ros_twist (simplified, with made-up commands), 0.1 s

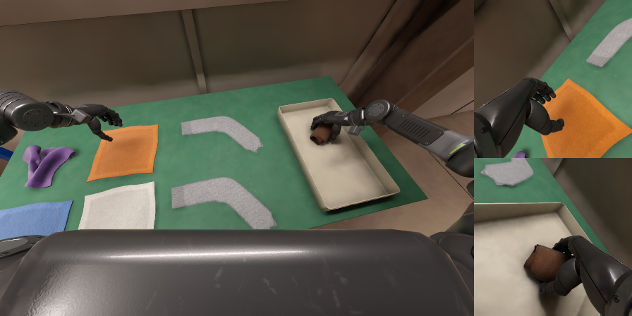R 501 -379 843, 0 1 -100, 75 66 0, 74, tips 15 3 124, 21 92 125, 4 91 125, -13 92 122, -27 91 109. L 420 439 963, 0 0 -100, -99 10 0, 50, tips 15 -14 124, 21 -79 125, 4 -79 125, -13 -80 122, -28 -82 109. Base. Head 0 60. Camera 64 0 1407, 48 0 -88, 0 -100 0

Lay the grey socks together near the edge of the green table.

right_twist: {linear: {x: 0.000, y: 0.000, z: 0.000}, angular: {x: 0.00, y: 0.00, z: 0.00}}
right_gripper: {position: 0.077}
right_thumb: {thumb_x: 0.000, thumb_y: -0.018, thumb_z: 0.000}
right_index: {index_x: 0.000, index_y: 0.019, index_z: 0.000}
right_middle: {middle_x: 0.000, middle_y: 0.019, middle_z: 0.000}
right_ring: {ring_x: 0.000, ring_y: 0.020, ring_z: 0.000}
right_little: {little_x: 0.002, little_y: 0.017, little_z: -0.008}
left_twist: {linear: {x: 0.000, y: 0.000, z: 0.000}, angular: {x: 0.00, y: 0.00, z: 0.00}}
left_gripper: {position: 0.050}
left_thumb: {thumb_x: 0.000, thumb_y: 0.000, thumb_z: 0.000}
left_index: {index_x: 0.000, index_y: 0.000, index_z: 0.000}
left_middle: {middle_x: 0.000, middle_y: 0.000, middle_z: 0.000}
left_ring: {ring_x: 0.000, ring_y: 0.000, ring_z: 0.000}
left_little: {little_x: 0.000, little_y: 0.000, little_z: 0.000}
cmd_vel: {linear: {x: 0.000, y: 0.000}, angular: {z: 0.00}}
head: {pan: 0.00, tilt: 0.00}
